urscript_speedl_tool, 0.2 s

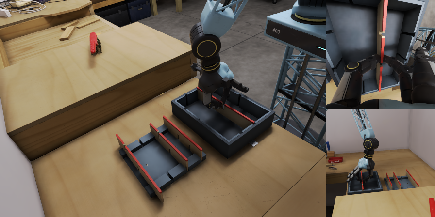R 151 538 642, 23 96 15, 79 -27 55, 0, tips 0 -11 174, 30 103 174, 0 11 177, -30 103 174. Camera 614, -8 65 76, 99 12 0

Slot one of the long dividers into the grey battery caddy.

speedl(in_tool([0.000, -0.010, 0.030, 0.00, 0.00, 0.00]), a=5)
rq_move(255)
set_thumb([0.000, 0.000, 0.000])
set_index([0.000, 0.000, 0.000])
set_middle([0.000, 0.000, 0.000])
set_ring([0.000, 0.000, 0.000])
